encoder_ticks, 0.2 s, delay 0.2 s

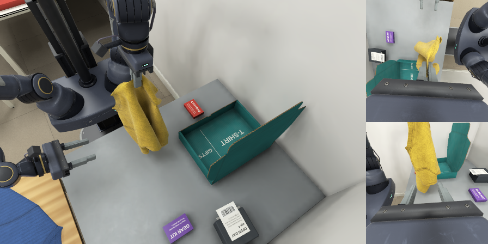R joints 29 26 26 98 42 70 -114, 459 -105 283, 0 94 -34, 100 0 0, 55. L joints -43 27 -30 46 2 114 -74, 449 112 478, 0 -14 -99, -100 0 0, 4. Torso joints 444. Base. Camera 887 -8 985, -43 27 -86, 53 85 0
2381,2341,2344,3159,2523,2848,755,55,1558,2356,1709,2566,2066,3341,1211,4,444,0,0,2048

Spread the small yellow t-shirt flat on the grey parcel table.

2381,2341,2344,3159,2523,2848,754,55,1558,2357,1709,2566,2067,3341,1211,2,444,0,0,2048
